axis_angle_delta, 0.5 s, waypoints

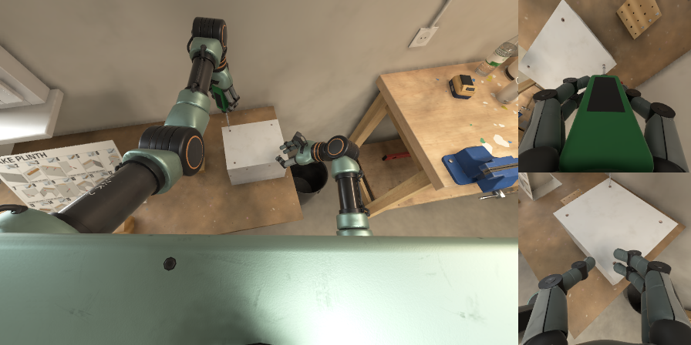R 507 -81 219, 35 63 -70, 87 -49 0, 25, tips 0 -22 146, 12 21 146, -12 21 147. L 646 127 326, 0 1 -100, 56 83 1, 35, tips 0 26 145, 12 -26 146, -12 -26 146. Base. Camera 116 0 897, 42 0 -91, 1 -100 0

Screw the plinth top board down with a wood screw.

right position: 0.0 0.0 0.0; gripper: 2.6; thumb: 0.0 0.0 0.0; index: 0.0 0.0 0.0; middle: 0.0 0.0 0.0
left position: 0.0 0.0 -1.0; rotation: -0.37 -0.92 0.11 0.1; gripper: 2.0; thumb: 0.0 -4.2 -2.4; index: 0.0 3.5 -1.5; middle: 0.0 3.6 -1.6
base: 0.0 0.0 0.0
